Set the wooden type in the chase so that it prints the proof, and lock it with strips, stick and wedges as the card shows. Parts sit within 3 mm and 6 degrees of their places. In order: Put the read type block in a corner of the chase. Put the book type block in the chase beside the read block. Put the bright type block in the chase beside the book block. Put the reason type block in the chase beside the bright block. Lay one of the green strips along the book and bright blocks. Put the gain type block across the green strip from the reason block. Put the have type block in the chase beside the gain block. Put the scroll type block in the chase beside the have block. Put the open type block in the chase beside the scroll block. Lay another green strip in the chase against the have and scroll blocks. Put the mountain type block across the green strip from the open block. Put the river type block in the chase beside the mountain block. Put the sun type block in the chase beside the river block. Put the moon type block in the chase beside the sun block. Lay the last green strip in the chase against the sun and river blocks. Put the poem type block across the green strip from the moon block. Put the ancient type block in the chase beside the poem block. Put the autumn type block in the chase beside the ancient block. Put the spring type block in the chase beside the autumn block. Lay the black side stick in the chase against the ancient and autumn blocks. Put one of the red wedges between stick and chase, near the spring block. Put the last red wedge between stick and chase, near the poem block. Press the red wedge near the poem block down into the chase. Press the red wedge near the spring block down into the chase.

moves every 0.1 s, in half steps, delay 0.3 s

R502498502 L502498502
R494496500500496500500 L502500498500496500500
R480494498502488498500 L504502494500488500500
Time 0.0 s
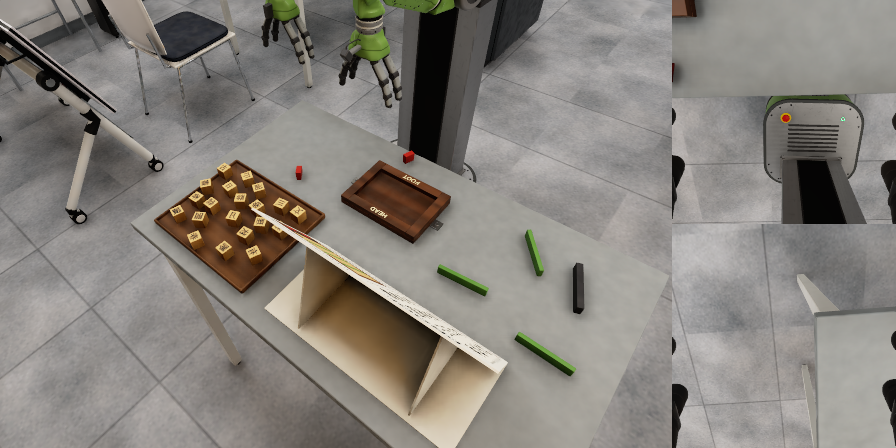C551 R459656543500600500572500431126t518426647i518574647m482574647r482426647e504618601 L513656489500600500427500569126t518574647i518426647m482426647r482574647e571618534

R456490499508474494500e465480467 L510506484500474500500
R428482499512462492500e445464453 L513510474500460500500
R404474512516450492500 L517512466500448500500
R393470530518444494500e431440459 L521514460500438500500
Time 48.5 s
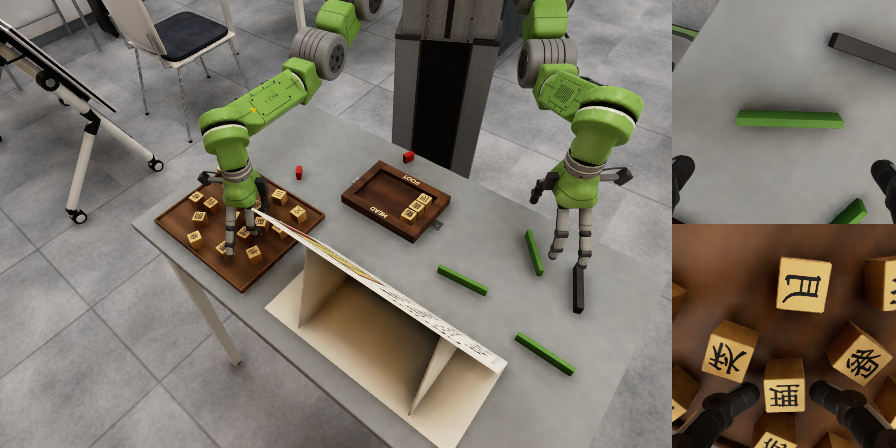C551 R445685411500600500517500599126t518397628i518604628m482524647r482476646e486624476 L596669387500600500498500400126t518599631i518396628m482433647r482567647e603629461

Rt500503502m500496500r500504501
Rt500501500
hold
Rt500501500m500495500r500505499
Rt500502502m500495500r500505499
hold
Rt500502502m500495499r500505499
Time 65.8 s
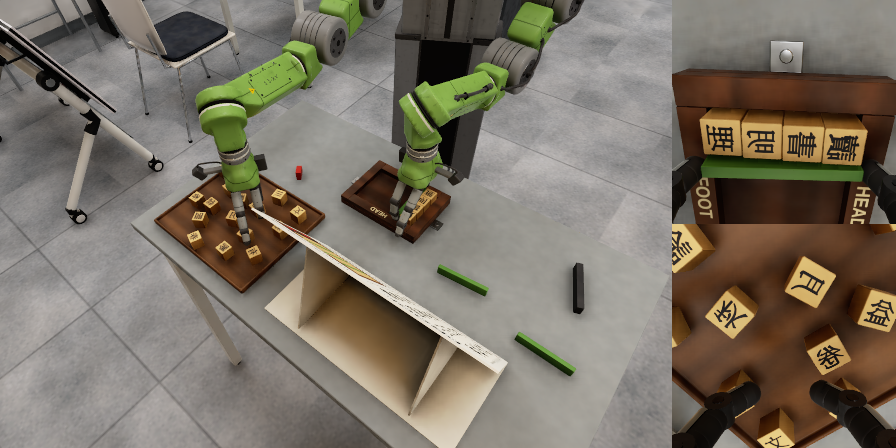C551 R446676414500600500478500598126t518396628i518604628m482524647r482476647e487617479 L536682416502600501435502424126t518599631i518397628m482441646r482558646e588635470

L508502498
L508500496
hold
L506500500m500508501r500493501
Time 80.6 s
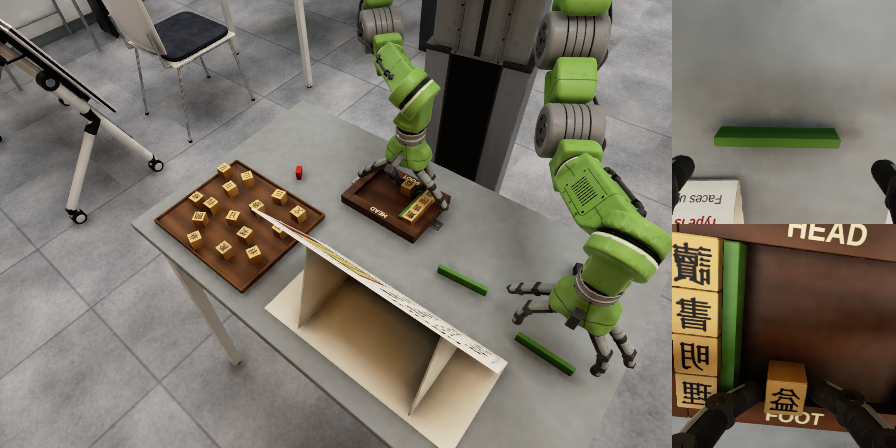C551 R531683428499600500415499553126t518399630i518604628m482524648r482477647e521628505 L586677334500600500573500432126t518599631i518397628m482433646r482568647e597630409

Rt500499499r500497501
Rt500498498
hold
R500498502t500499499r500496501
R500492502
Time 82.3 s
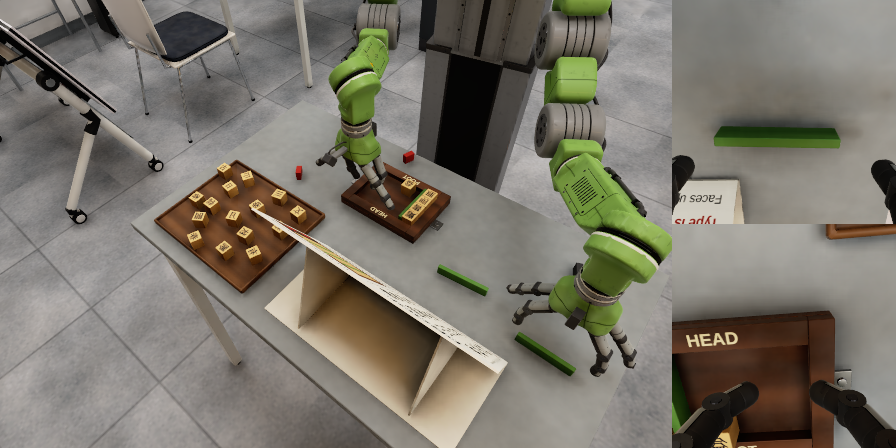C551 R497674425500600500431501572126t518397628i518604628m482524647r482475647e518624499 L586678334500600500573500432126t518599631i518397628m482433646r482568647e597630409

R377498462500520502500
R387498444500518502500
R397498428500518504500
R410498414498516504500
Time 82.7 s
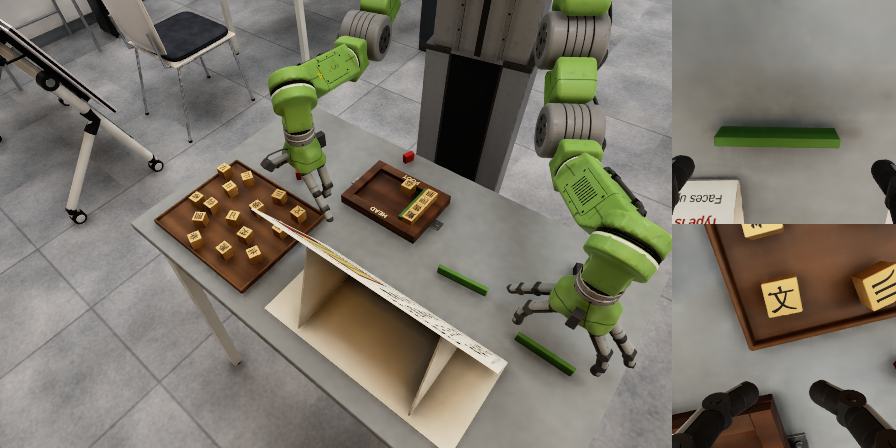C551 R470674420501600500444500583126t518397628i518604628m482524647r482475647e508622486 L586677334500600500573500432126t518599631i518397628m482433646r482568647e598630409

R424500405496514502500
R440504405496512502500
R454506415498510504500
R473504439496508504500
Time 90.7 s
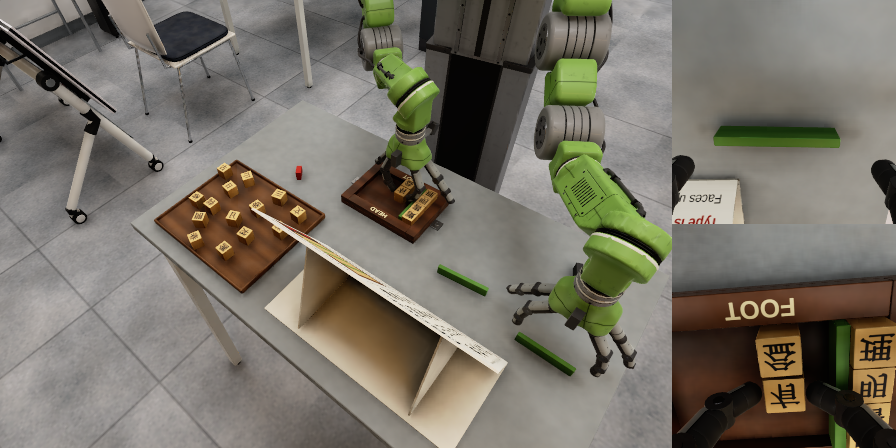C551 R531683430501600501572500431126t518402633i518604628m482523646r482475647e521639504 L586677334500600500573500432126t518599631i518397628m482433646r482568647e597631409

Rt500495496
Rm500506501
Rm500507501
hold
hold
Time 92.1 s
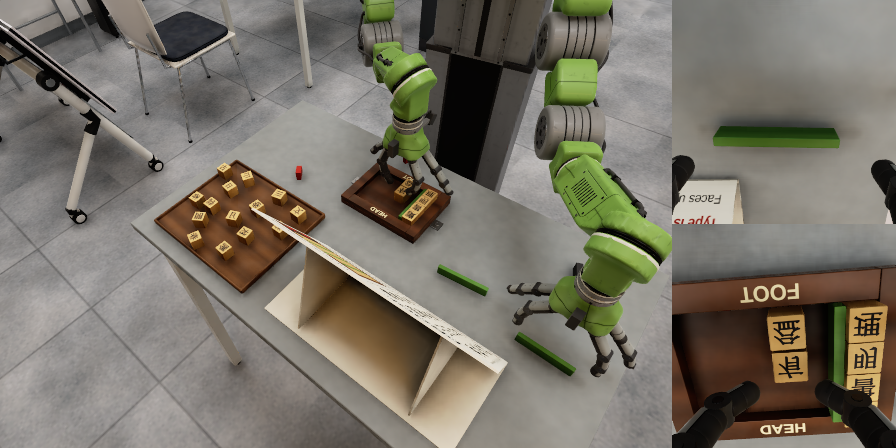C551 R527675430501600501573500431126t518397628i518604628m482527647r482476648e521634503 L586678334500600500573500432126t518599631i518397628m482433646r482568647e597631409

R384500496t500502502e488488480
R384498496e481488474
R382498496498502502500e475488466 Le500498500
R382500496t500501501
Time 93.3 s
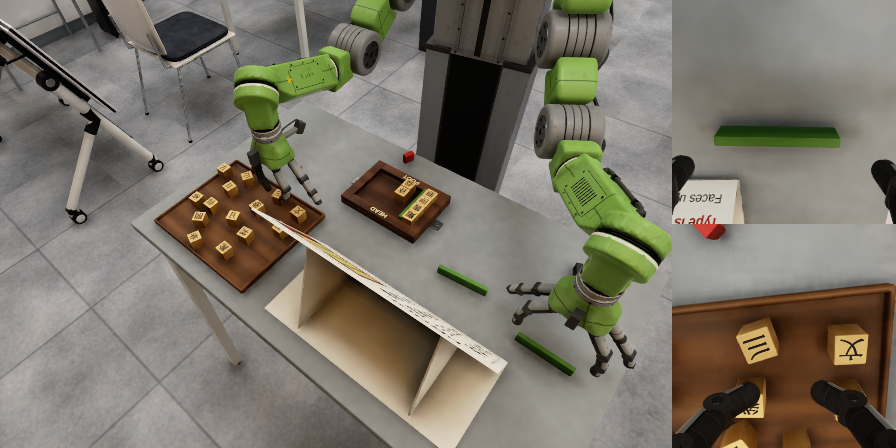C551 R458675426501600500570499429126t518401632i518604628m482525647r482476647e504628486 L586678334500600500573500432126t518599631i518397628m482433646r482568647e597631409

hold
hold
hold
hold
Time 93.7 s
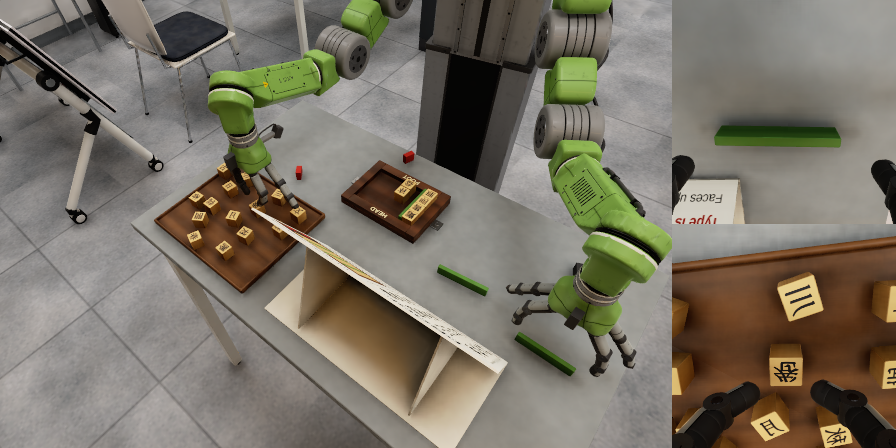C551 R448676426500600500570500428126t518401632i518604628m482525647r482476647e499628483 L586677334500600500573500432126t518599631i518397628m482433646r482568647e597631409

hold
hold
R502510500500502500500
R502522500
R502528500
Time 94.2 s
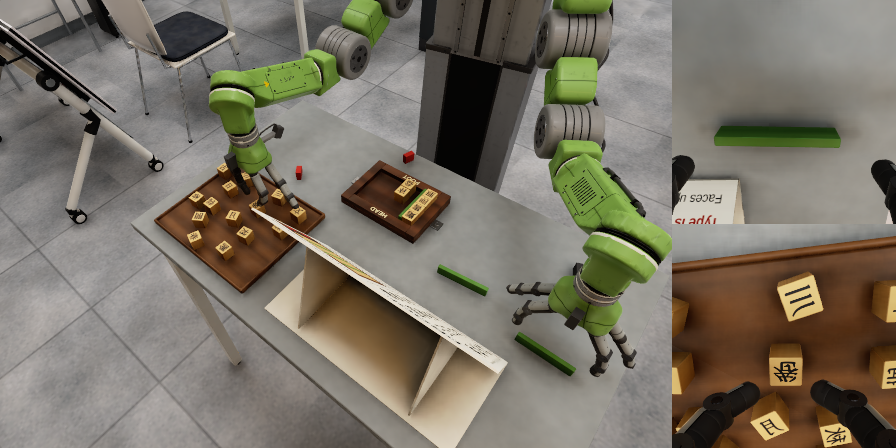C551 R448676426500600500570500428126t518401632i518604628m482525647r482476647e499628483 L586677334500600500573500432126t518599631i518397628m482433646r482568647e597631409

R500528500500502500500
R500522502
R502516502
R502508502498500500500
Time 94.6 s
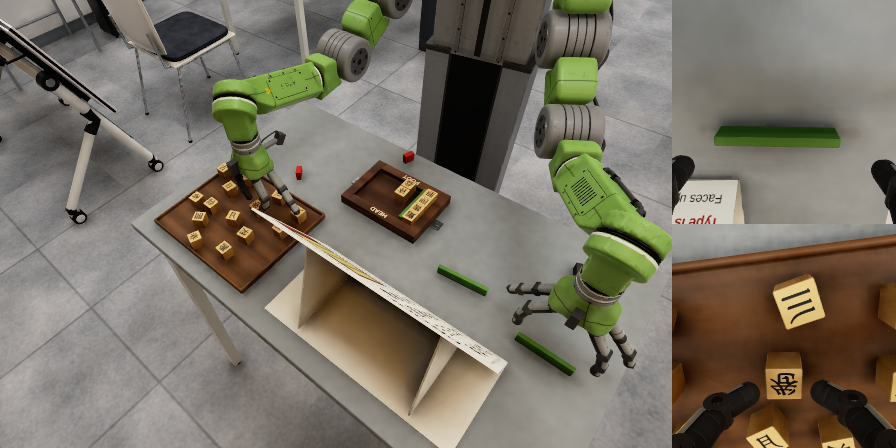C551 R448682425500600500569500427126t518401632i518604628m482525647r482476647e499630483 L586677334500600500573500432126t518599631i518397628m482433646r482568647e597631409

hold
hold
Rt500506505m500495500r500504500
Rt500505504
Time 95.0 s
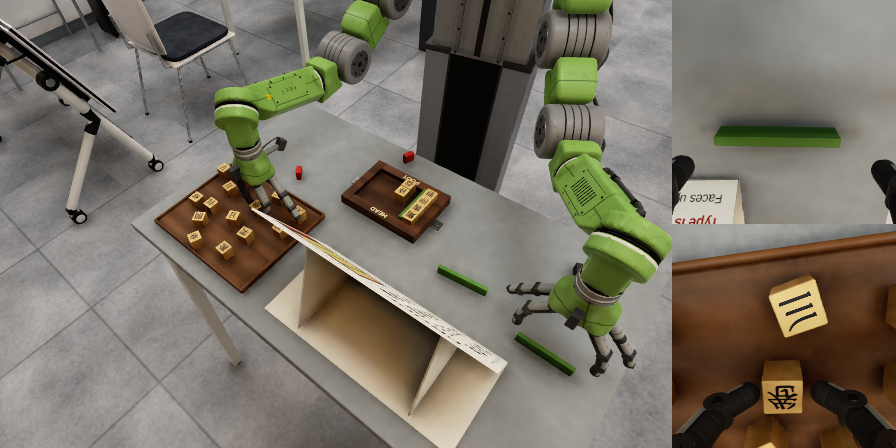C551 R449684425500600500569500427126t518401632i518604628m482525647r482476647e499631483 L586677334500600500573500432126t518599631i518397628m482433646r482568647e597631409

Rt500499499m500495500r500504500
Rt500496497m500495500r500505500
Rm500495499r500505500
Rm500495499
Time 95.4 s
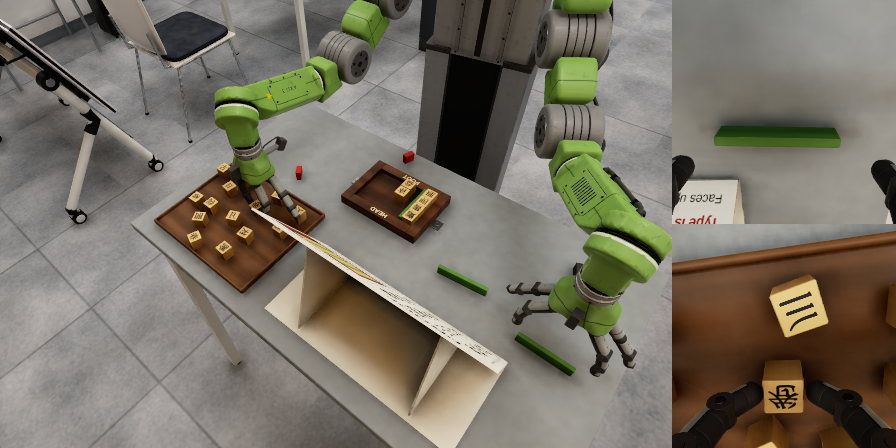C551 R449684425500600500569500427126t518404634i518604628m482521647r482479647e499631483 L586677334500600500573500432126t518599631i518397628m482433646r482568647e597631409

Rt500498499m500494499r500505500
Rt500498498m500493498r500506499
Rt500497497
Rt500497497m500492497r500508497
Rt500499499
hold
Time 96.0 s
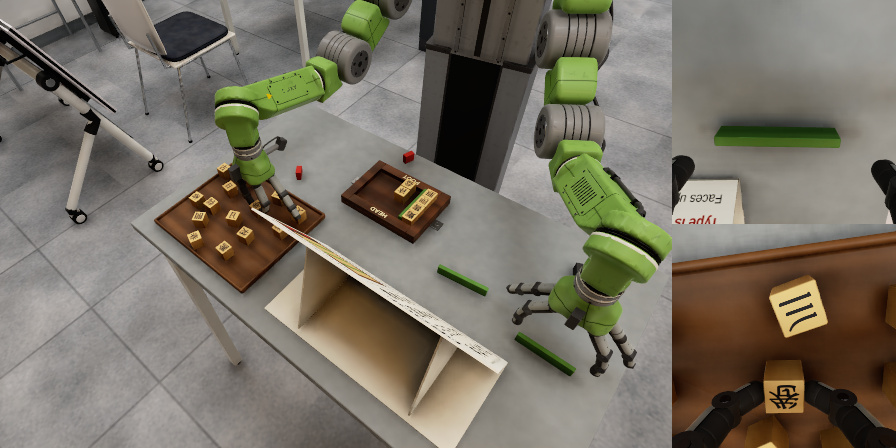C551 R449684425500600500569500427126t518398630i518604628m482519647r482480648e499631483 L586677334500600500573500432126t518599631i518397628m482433646r482568647e597631409

R500498502
R500490502
R500478502
R500460502
R504448502
R516450502
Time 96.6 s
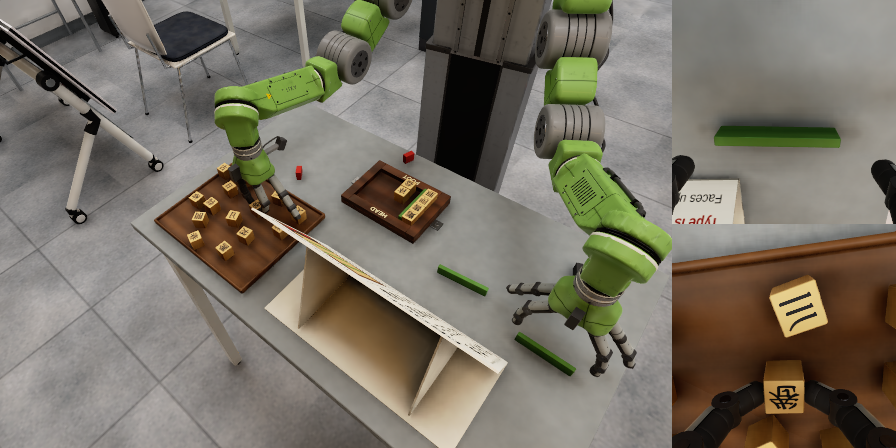C551 R449684425500600500569500427126t518397629i518604628m482519647r482481647e499631483 L586677334500600500573500432126t518599631i518397628m482433646r482568647e597631409

R534464501
R560482503502498500500
R584494502502496500500
R606498500500494498500
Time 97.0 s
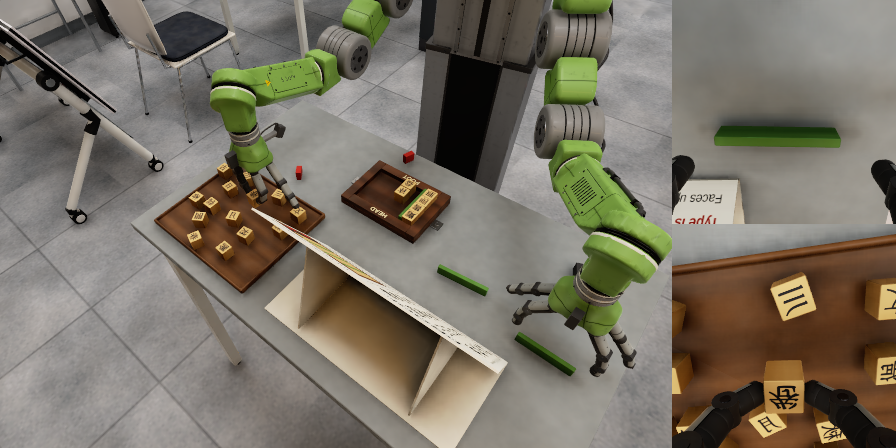C551 R451674425500600499568500427126t518397629i518604628m482519647r482481647e501627483 L586677334500600500573500432126t518599631i518397628m482433646r482568647e597631409

R616500500500494498500
R618500502
R618500502500496498500
R620500502500494498500e531500529 Le500502498
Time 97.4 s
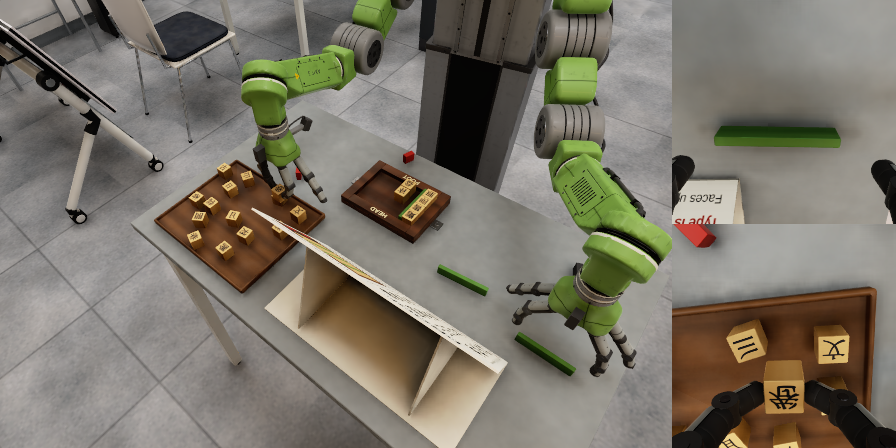C551 R470672425500600500571500429126t518397629i518604628m482519647r482481647e511630490 L586677334500600500573500432126t518599631i518397628m482433646r482568647e597631409

R620502502500494498500
R620504502500494498500
R618504500
R608506500500496496500
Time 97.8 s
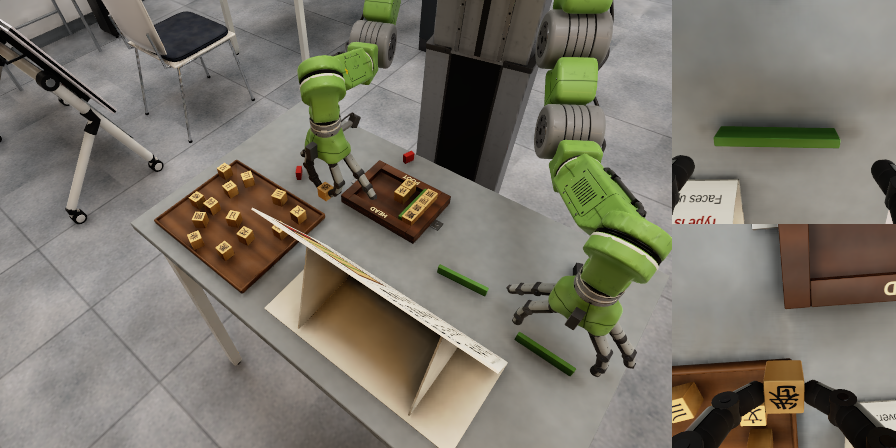C551 R495672425499600500573501432126t518397629i518604628m482519647r482481647e518631497 L586678334500600500573500432126t518599631i518397628m482433646r482568647e597631409

R592508500500496496500
R564508501
R540506501500498498500
R520502504
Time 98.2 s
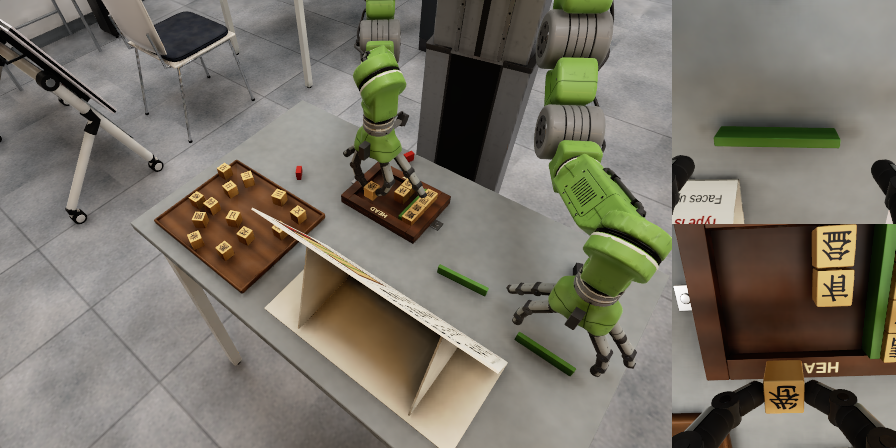C551 R519673425499600500576500434126t518397629i518604628m482519647r482481647e521633499 L586678334500600500573500432126t518599631i518397628m482433646r482568647e597631409

hold
hold
R498500502
hold
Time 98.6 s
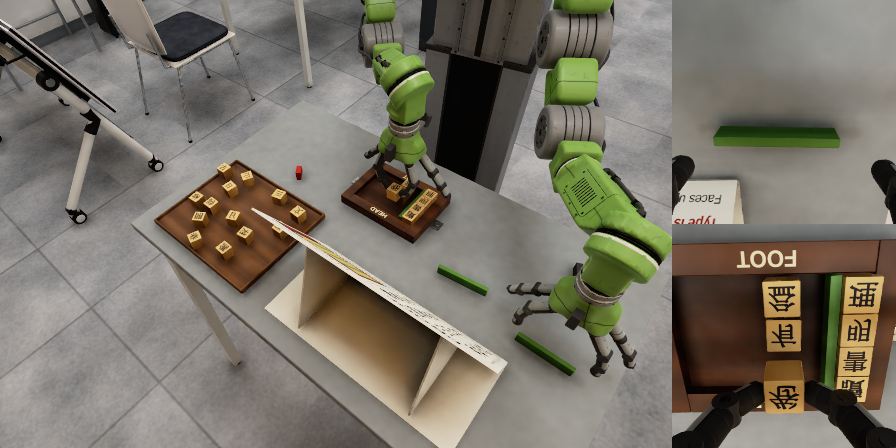C551 R527674425500600500576500435126t518397629i518604628m482519647r482481647e521634498 L586678334500600500573500432126t518599631i518397628m482433646r482568647e597631409

R498508502
R500518502
R500526502
R498528502
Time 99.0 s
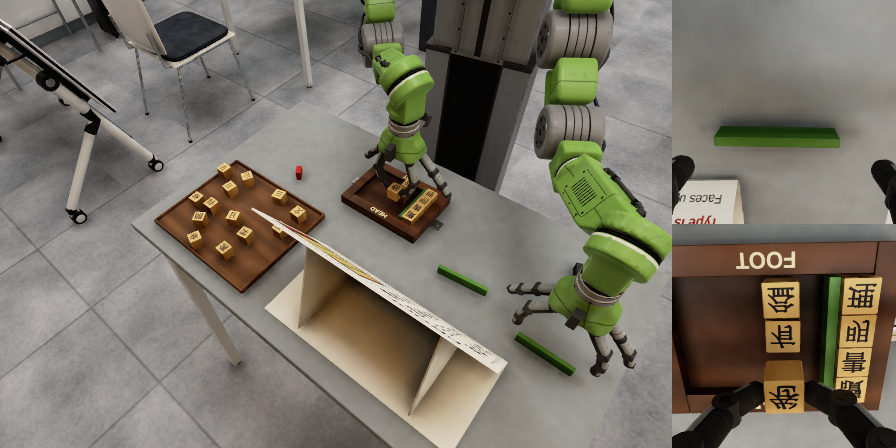C551 R527674425500600500576500435126t518397629i518604628m482519647r482481647e521634499 L586678334500600500573500432126t518599631i518397628m482433646r482568647e597631409

R498526502500500500500
R498522502
R500516504
R500508504
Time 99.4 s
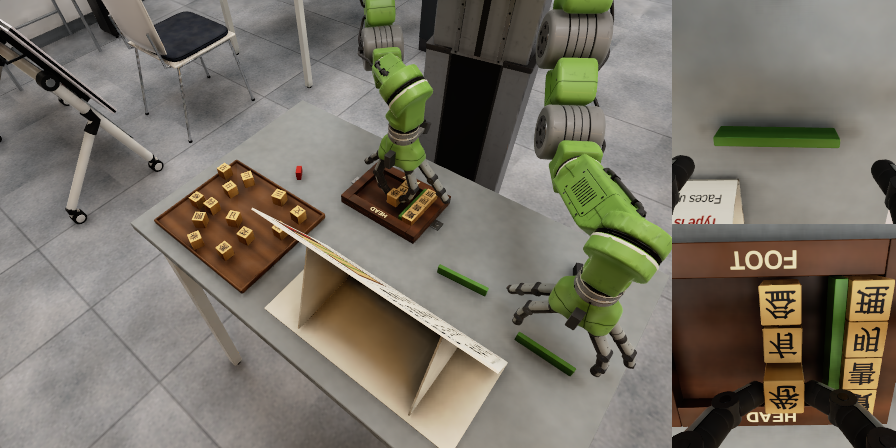C551 R527680425500600500576500435126t518397629i518604628m482519647r482481647e521637499 L586678334500600500573500432126t518599631i518397628m482433646r482568647e597631409

R500502502500498500500
hold
hold
Rt500506505m500505500r500496500
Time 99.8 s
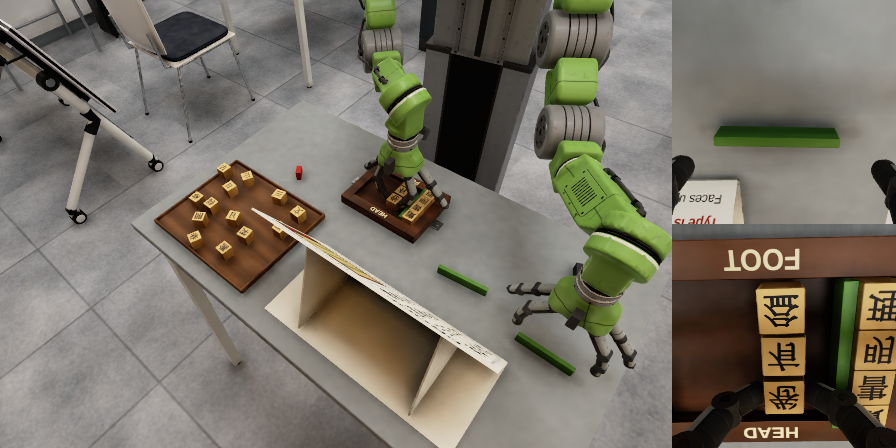C551 R527683425500600501576500435126t518397629i518604628m482518647r482481647e521638499 L586678334500600500573500432126t518599631i518397628m482433646r482568647e597631409

Rt500502502m500504499r500495500
Rt500500501
Rm500505500r500496500
Rt500497497m500507501r500499500
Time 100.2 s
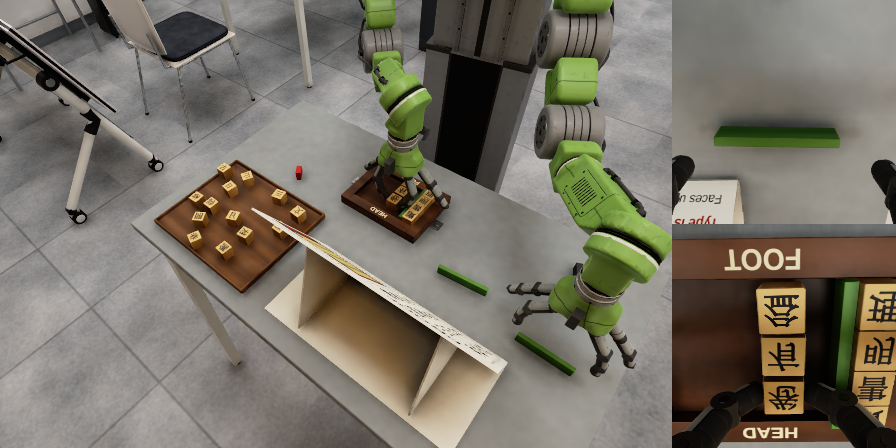C551 R527683425500600501577501436126t518401632i518604628m482521646r482478647e521638499 L586678334500600500573500432126t518599631i518397628m482433646r482568647e597631409

Rt500497497m500507502r500501500
Rt500498498
hold
Rr500501500
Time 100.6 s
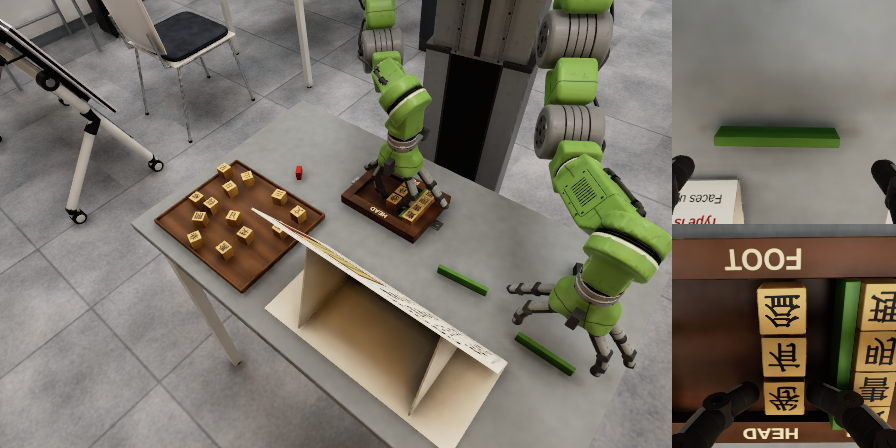C551 R527683425500600501577500436126t518397629i518604628m482522646r482475647e521638499 L586677334500600500573500432126t518599631i518397628m482433646r482568647e597631409

hold
Rm500504501
hold
R500498502
R500492502
R500482502
R496470502m500501501
R488460502m500499500r500499500
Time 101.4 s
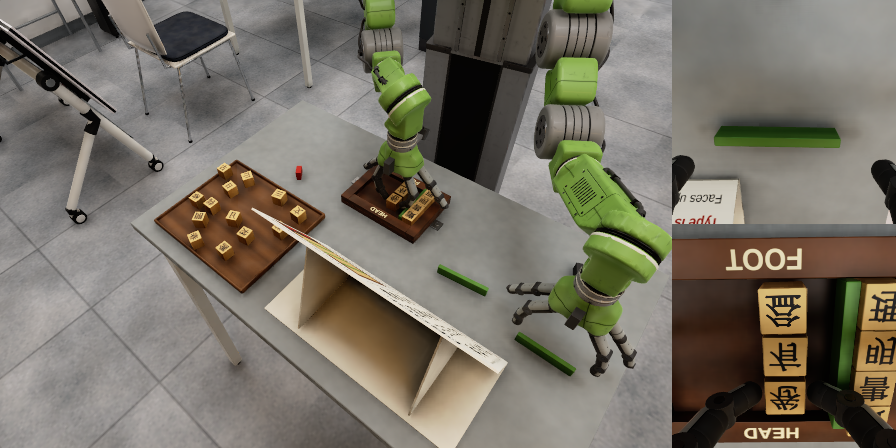C551 R526683425500600501577500436126t518396628i518604628m482524647r482477647e521638499 L586678334500600500573500432126t518599631i518397628m482433646r482568647e597631409

R468466501500496500500
R442476499500492500500
R414488500502488500500m500499499
R392496498500484500500
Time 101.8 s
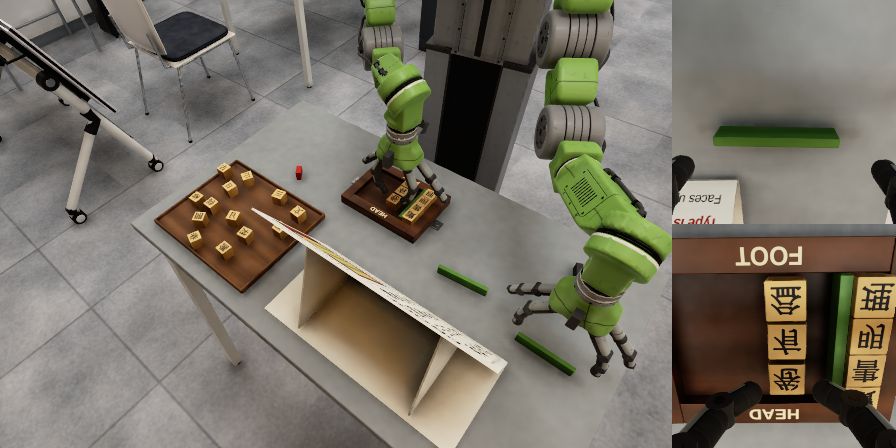C551 R525676425500600501577500436126t518396628i518604628m482526647r482477647e521634498 L586678334500600500573500432126t518599631i518397628m482433646r482568647e597631409

R380500498500482500500
R376500498500482502500
R378498498498482502500
R378498496498482502500e467482467 Le500502498
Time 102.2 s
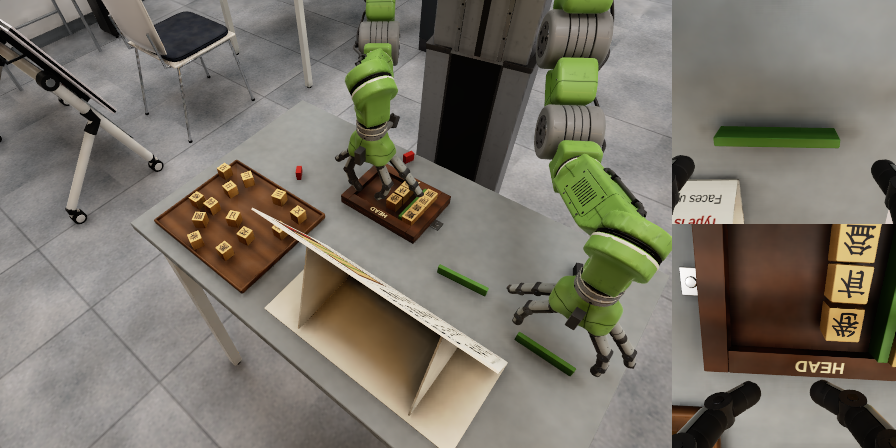C551 R505674424501600501583499444126t518396628i518604628m482524647r482476647e518632496 L586678334500600500573500432126t518599631i518397628m482433646r482568647e597631409

R376498496500482504500
R376498496500482504500
R376498496498482502500
R376500496498484502500
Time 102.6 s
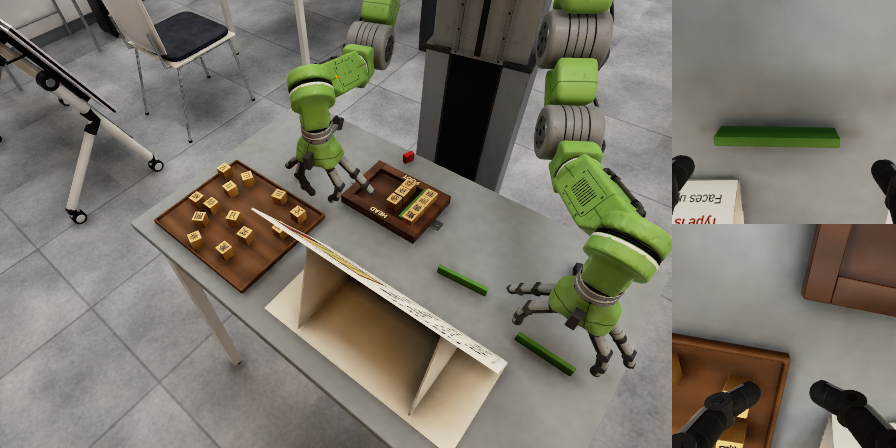C551 R479674423502600501590499456126t518396628i518604628m482524646r482476647e511628489 L586677334500600500573500432126t518599631i518397628m482433646r482568647e597631409

R376500496498484504500
R376498496498482504500
R376498496498482502500
R378502496498482502500
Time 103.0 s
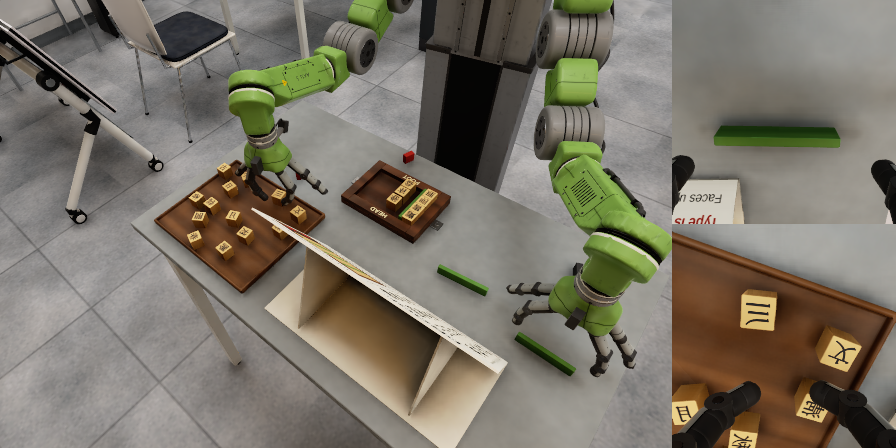C551 R453674422502600501595499468126t518396628i518604628m482524646r482476647e498624480 L586678334500600500573500432126t518599631i518397628m482433646r482568647e597631409

R390506496498484504500
R406506498498486504500
R432504497498490504500
R460502499498494502500
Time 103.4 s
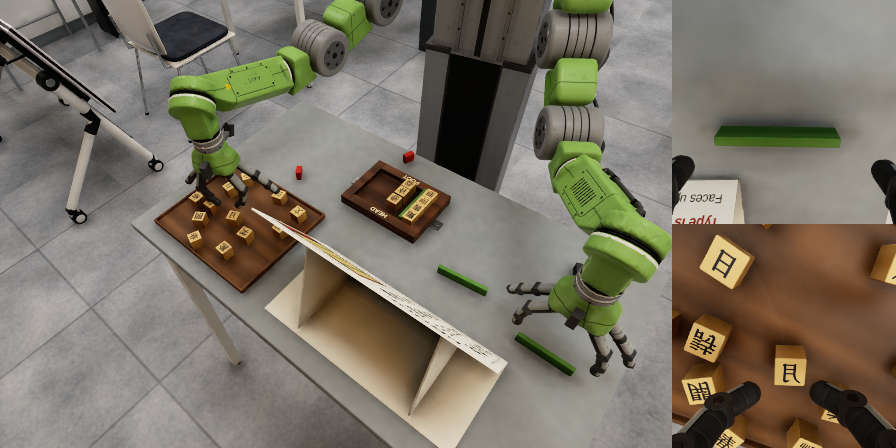C551 R426675421502600501598499481126t518396628i518604628m482524646r482476647e481617472 L586677334500600500573500432126t518599631i518397628m482433646r482568647e597631409

R484500500
hold
hold
hold
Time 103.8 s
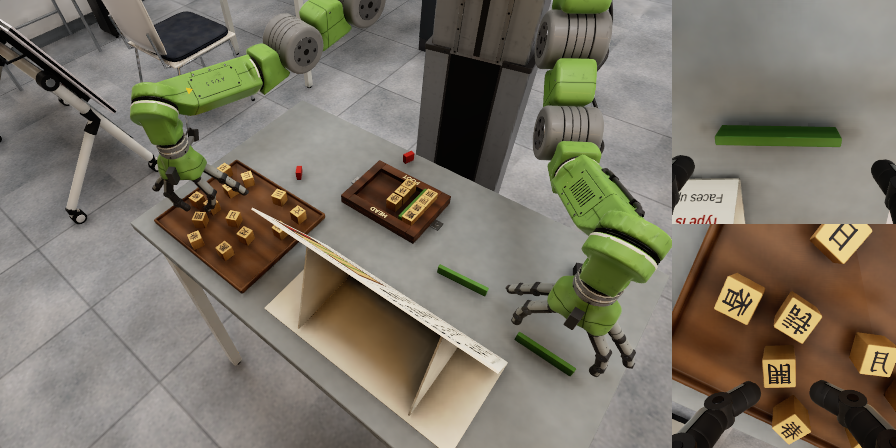C551 R413677421501600501599499488126t518396628i518604628m482524646r482476647e473613469 L586677334500600500573500432126t518599631i518397628m482433646r482568647e598631409

R502510500
R502522500
R502530500
R502528500
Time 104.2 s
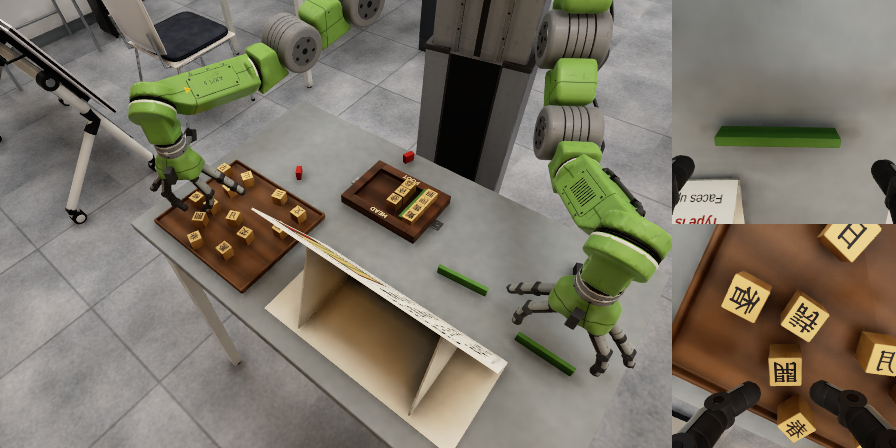C551 R413677421500600500599500487126t518396628i518604628m482524646r482476647e473613469 L586677334500600500573500432126t518599631i518397628m482433646r482568647e597631409

R502522502
R502514502
R502508502
hold
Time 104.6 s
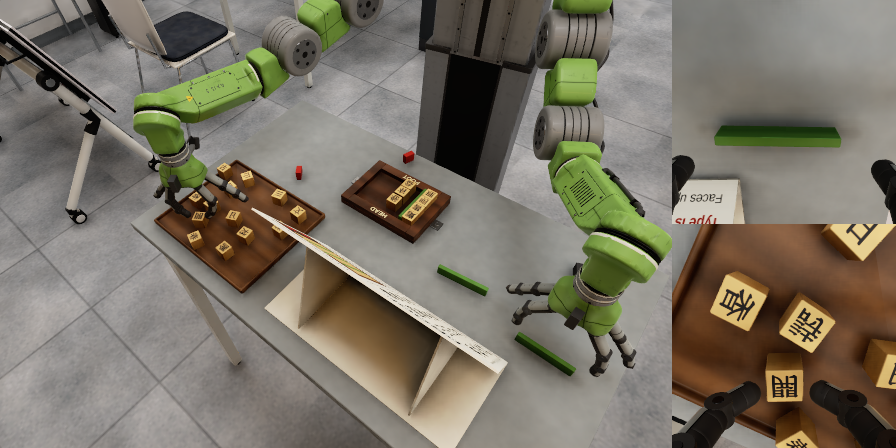C551 R413682420501600500599499487126t518396628i518604628m482524646r482476647e473615469 L586677334500600500573500432126t518599631i518397628m482433646r482568647e597631409

hold
hold
Rt500502501m500496501r500505500
Rt500501501
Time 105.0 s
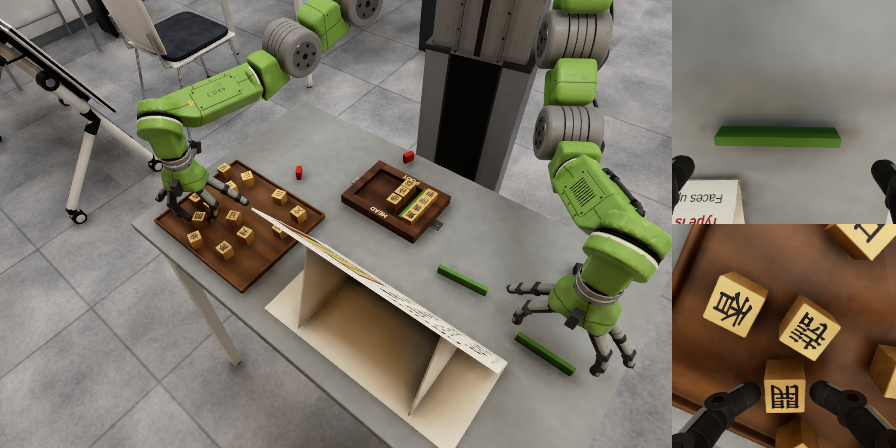C551 R413685420500600500599500487126t518396628i518604628m482524646r482476647e473616469 L586677334500600500573500432126t518599631i518397628m482433646r482568647e597631409

Rr500505499
Rt500501500m500494499r500505499
Rt500499499m500495499
Rt500500499m500493499r500505500
Rt500501500
Rt500501501m500493498
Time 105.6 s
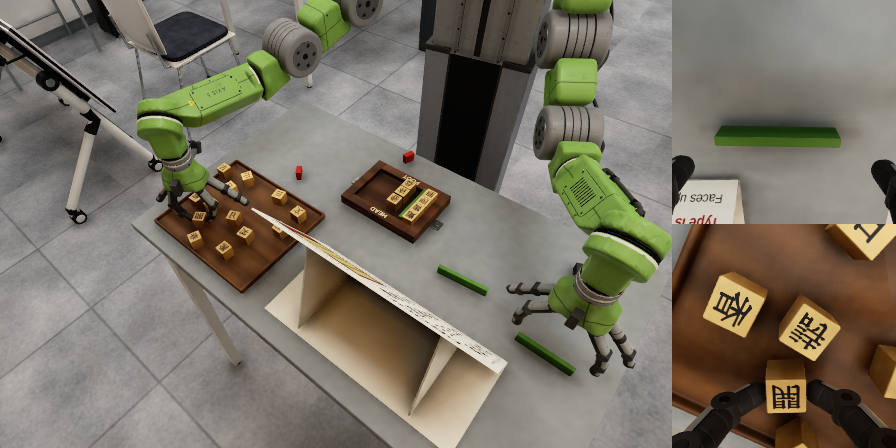C551 R413685420500600500599500487126t518398629i518604628m482521647r482481647e473616469 L586677334500600500573500432126t518599631i518397628m482433646r482568647e597631409

Rt500502502m500492498r500507499
Rt500502502r500508498
Rt500501501
hold
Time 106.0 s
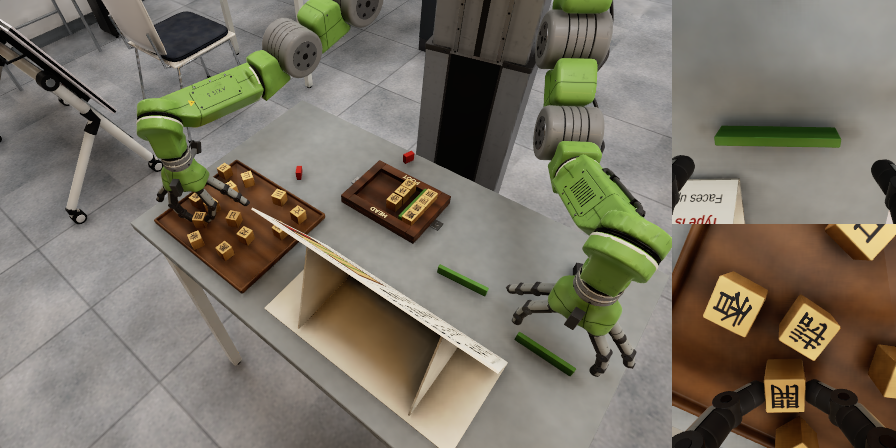C551 R413684420500600500599500487126t518398629i518604628m482519647r482481648e473616469 L586677334500600500573500432126t518599631i518397628m482433646r482568647e597631409

R502498502
R502488502
R502476502
R500458502
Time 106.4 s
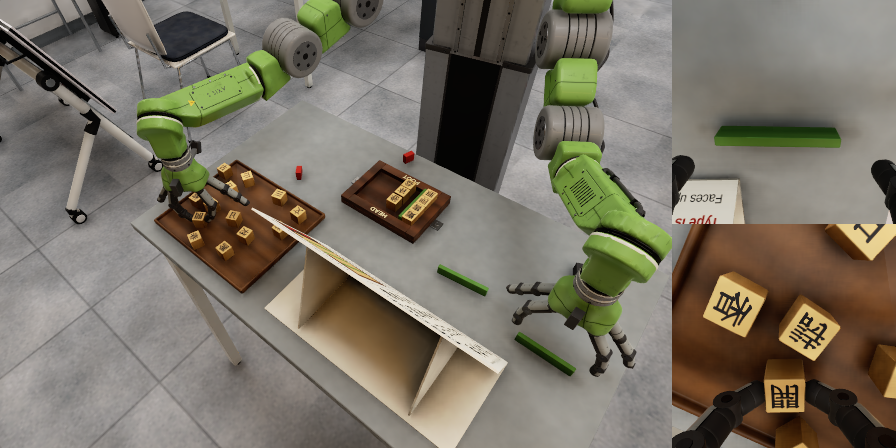C551 R413684420500600500599500487126t518399630i518604628m482519648r482481648e473616469 L586677334500600500573500432126t518599631i518397628m482433646r482568647e597631409

R504448502
R518450502500502502500
R536464501500504500500
R564482503500508500500
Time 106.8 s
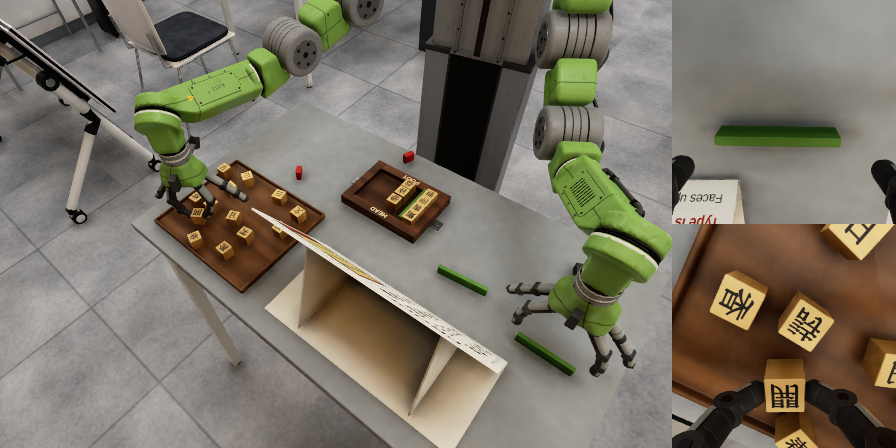C551 R414680420500600500599500487126t518399630i518604628m482519648r482481648e474615469 L586677334500600500573500432126t518599631i518397628m482433646r482568647e597631409

R590494500500514500500
R612500502502518498500
R622500502502518498500
R626500501502518498500
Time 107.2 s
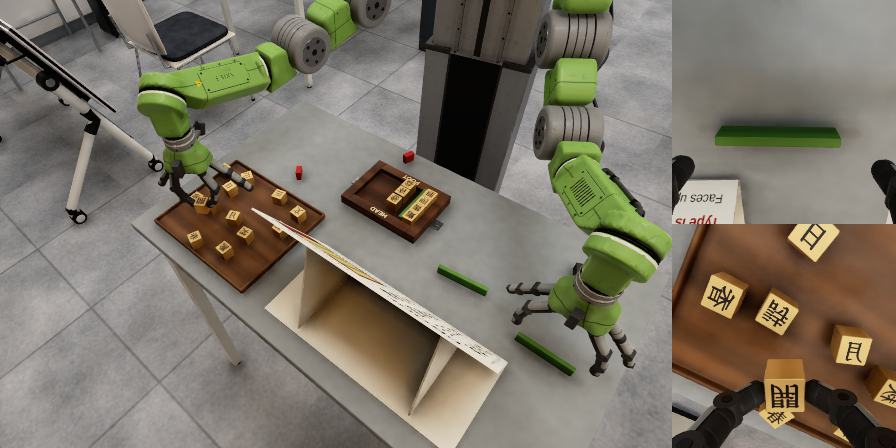C551 R423672420499600499598501483126t518399630i518604628m482519648r482481648e484618473 L586677334500600500573500432126t518599631i518397628m482433646r482568647e597631409

R626502501502518498500
R626502501502518498500
R626502501500520496500
R624502500500520496500
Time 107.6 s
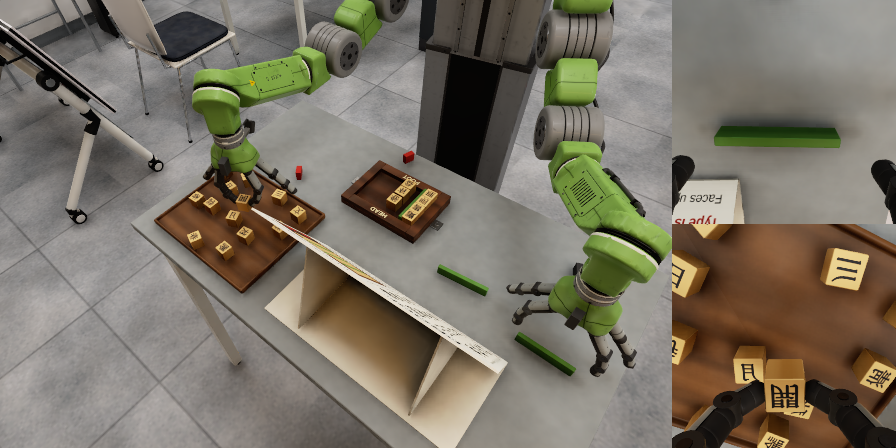C551 R449672420499600500595501470126t518399630i518604628m482519648r482481648e500625480 L586677334500600500573500432126t518599631i518397628m482433646r482568647e597631409

R626502499502518498500
R626502501502518498500
R626502501500520498500
R626504501500520496500
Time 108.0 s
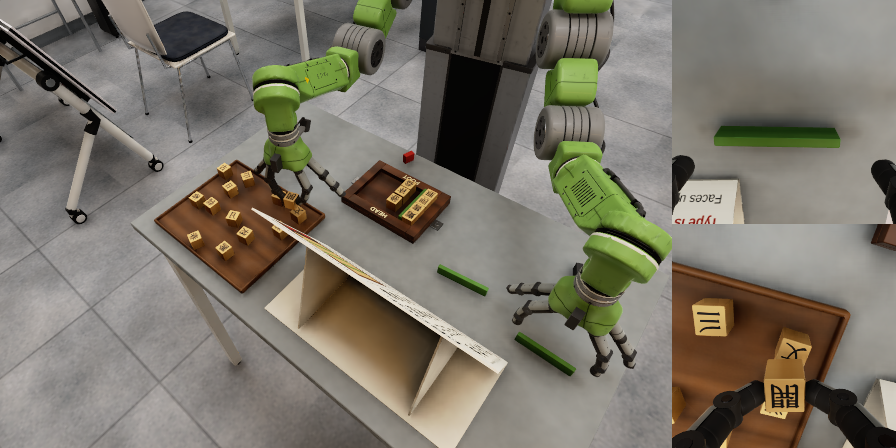C551 R476672420499600500590501456126t518399630i518604628m482519648r482481648e511629487 L586677334500600500573500432126t518599631i518397628m482433646r482568647e597631409

R624506502500518496500
R612508502500516498500
R596510502502514498500
R570508501500510496500
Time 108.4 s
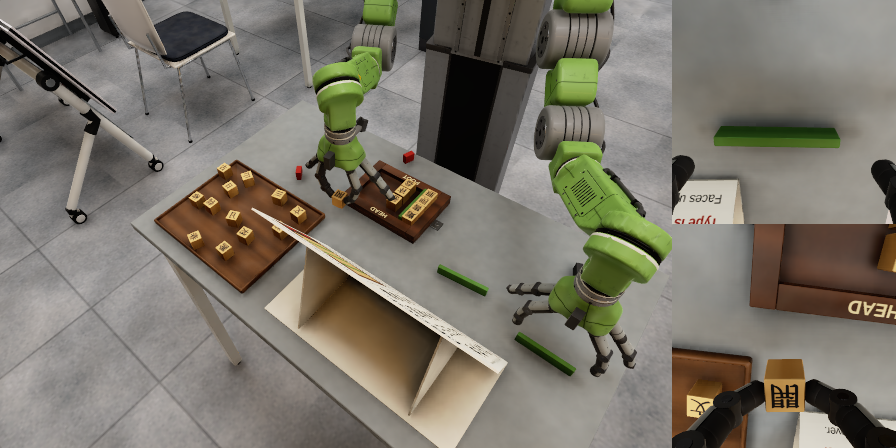C551 R499672420499600500584501445126t518399630i518604628m482519648r482481648e517631492 L586677334500600500573500432126t518599631i518397628m482433646r482568647e597631409

R542506501500506498500
R518504502500504498500
hold
R500500504
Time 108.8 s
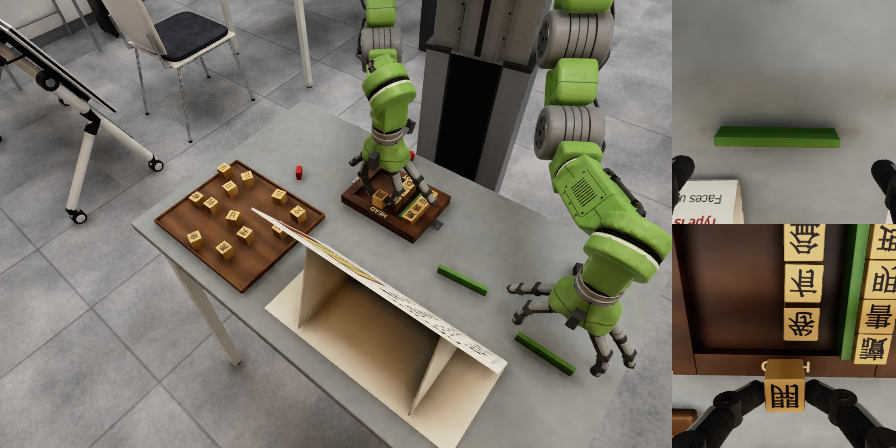C551 R520674419500600501577501437126t518399630i518604628m482519648r482481648e521634493 L586678334500600500573500432126t518599631i518397628m482433646r482568647e597631409

hold
R500500502
R498508500504500496500
R498516498510500492500
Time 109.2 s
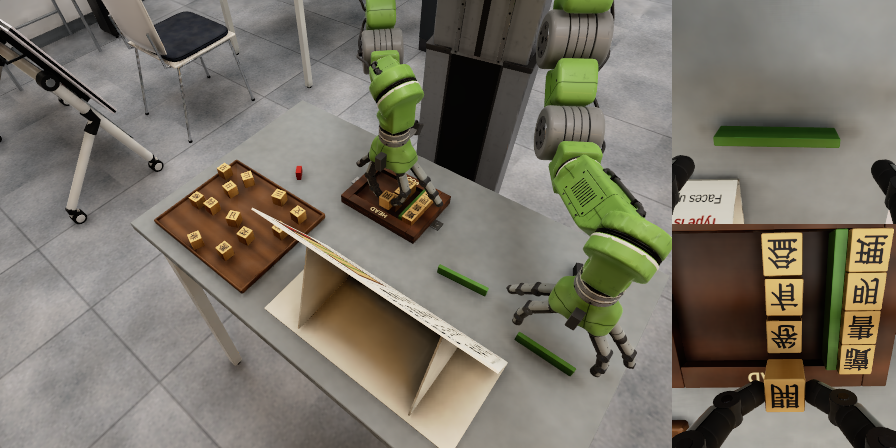C551 R522675419500600501577500436126t518399630i518604628m482519648r482481648e521635493 L586678334500600500573500432126t518599631i518397628m482433646r482568647e597631409

R498516498510502492500
R498512500508502492500
R500506506
R506502512
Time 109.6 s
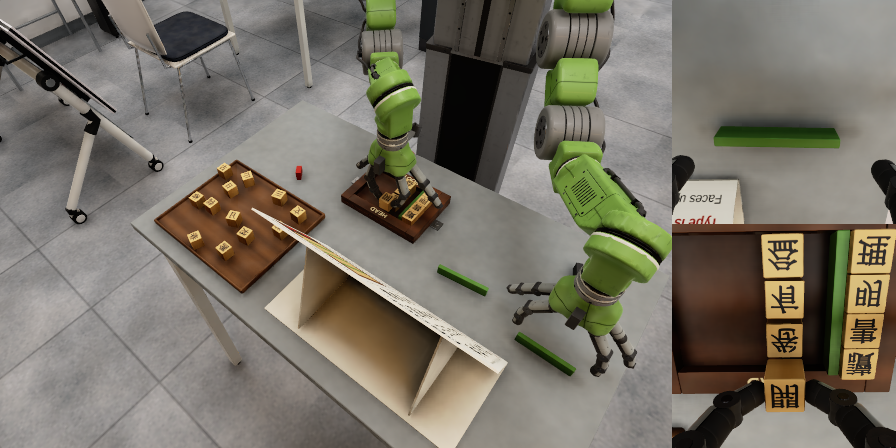C551 R522677419504600505577501436126t518399630i518604628m482519648r482481648e520634490 L586677334500600500573500432126t518599631i518397628m482433646r482568647e597631409

R510500514
R508500512
R504506508
R500512504
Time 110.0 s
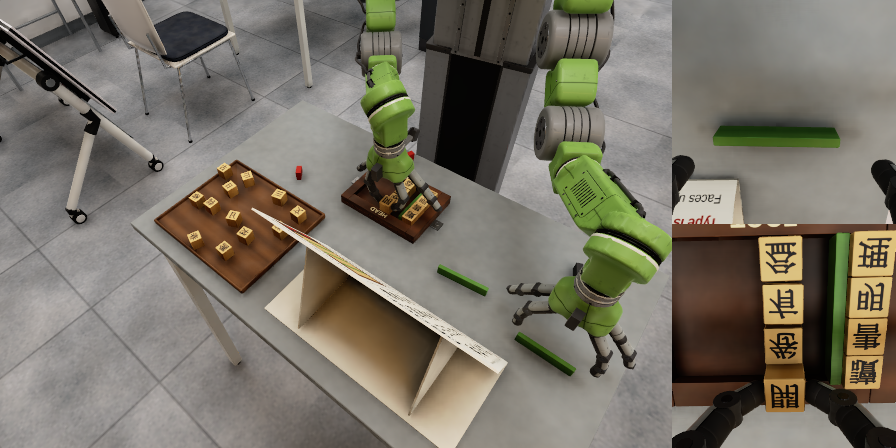C551 R523679420507599508576500435126t518399630i518604628m482519648r482481648e520635491 L586678334500600500573500432126t518599631i518397628m482433646r482568647e597631409

R500516502496500504500
R500516504490500508500
R500512506490500508500
R500508504492500506500
